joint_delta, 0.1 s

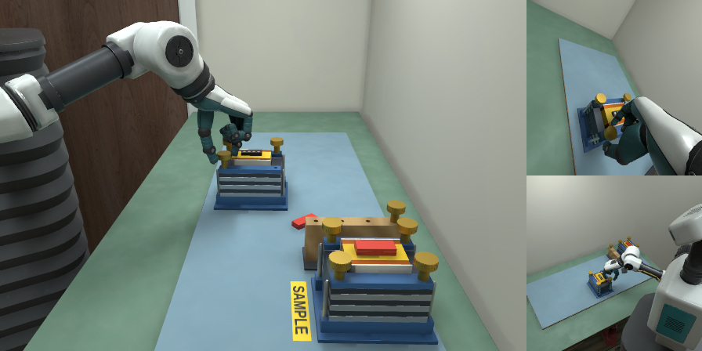R joints -10 28 121 29 -71 0, 394 -296 120, 0 0 -100, 97 25 1, 19, tips 15 23 124, 16 71 125, 7 43 74, -10 42 64, -21 39 59. Torso joints 449. Base. Camera 120 -961 398, 43 80 -41, 88 -47 -1

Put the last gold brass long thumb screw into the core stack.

R500500500500500500501t500499500i498501500m500500500r500498501l500500500 B500500500
